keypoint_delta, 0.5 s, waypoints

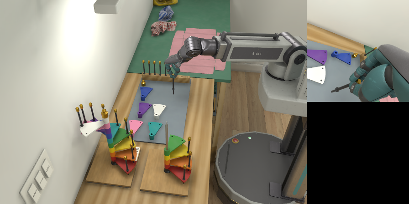R 59 916 1211, 6 100 4, -74 2 67, 1, tips 16 39 121, 23 50 120, 6 60 123, -8 28 65, -17 31 57. Base. Camera 1966, -3 67 74, 100 4 0

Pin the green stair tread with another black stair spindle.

R510478382496501508498501495t498510496i500499499m500491496r499501498l501500501 B500500500
